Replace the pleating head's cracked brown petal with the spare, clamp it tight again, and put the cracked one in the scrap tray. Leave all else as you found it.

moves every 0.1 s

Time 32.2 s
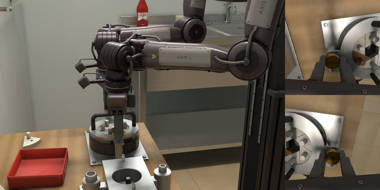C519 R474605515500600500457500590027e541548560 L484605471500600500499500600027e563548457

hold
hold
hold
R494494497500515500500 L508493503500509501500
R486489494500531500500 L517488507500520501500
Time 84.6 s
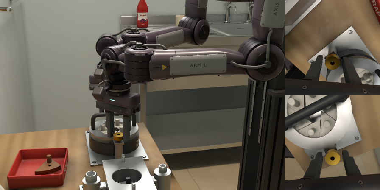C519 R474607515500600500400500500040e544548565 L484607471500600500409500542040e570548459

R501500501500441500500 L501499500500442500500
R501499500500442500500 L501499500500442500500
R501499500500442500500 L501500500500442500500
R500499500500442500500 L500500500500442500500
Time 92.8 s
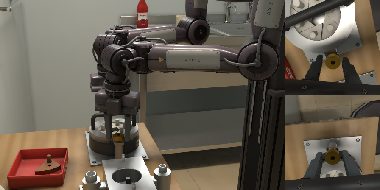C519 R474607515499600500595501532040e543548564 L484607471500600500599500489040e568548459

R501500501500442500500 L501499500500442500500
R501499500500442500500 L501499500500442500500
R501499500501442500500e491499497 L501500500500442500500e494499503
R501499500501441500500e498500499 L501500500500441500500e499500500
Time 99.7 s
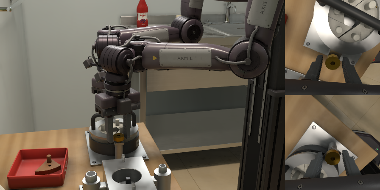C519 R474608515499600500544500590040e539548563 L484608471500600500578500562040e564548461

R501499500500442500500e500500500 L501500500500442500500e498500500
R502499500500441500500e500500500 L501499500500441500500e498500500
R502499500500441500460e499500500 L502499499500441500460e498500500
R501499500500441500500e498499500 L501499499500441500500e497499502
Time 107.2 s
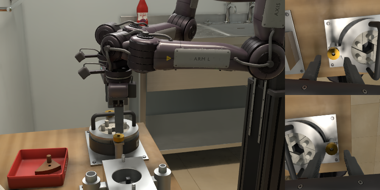C519 R476597516499600500472499596046e534547573 L486597470500600500489500599046e574548463

R523475519500463500540 L529475493500463500540
R523486519500470499540 L528485492500471500540
R514494512500483499540 L517494494500484500540
R504498503500495500527 L506499497499495500533
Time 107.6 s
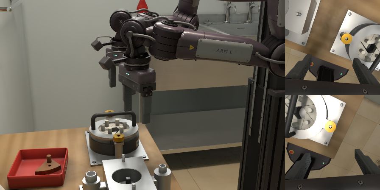C519 R484590524499600500434500575098e538546585 L497590467499600500448499585092e585547464

hold
R500500499
hold
hold
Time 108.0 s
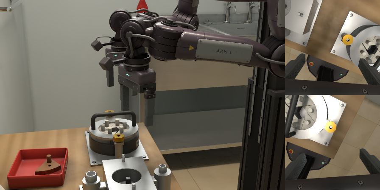C519 R484590523499600500434500575110e538546585 L496590467500600500447500585110e585548464

hold
hold
hold
hold
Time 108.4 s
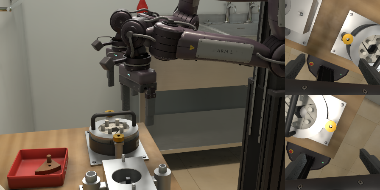C519 R484590523499600500434500575110e538546585 L497590467500600500448500585110e585548464

hold
hold
hold
hold
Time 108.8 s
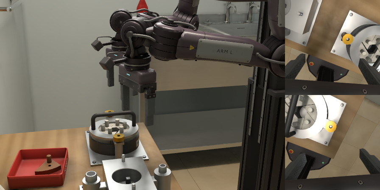C519 R484590523499600500434500575110e538546585 L497590467500600500448500585110e585548464

hold
hold
hold
hold
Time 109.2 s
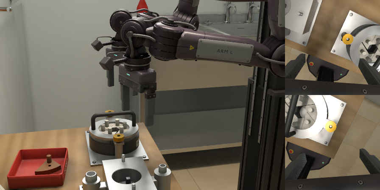C519 R484590523499600500434500575110e538546585 L497590467500600500448500585110e585548464

done
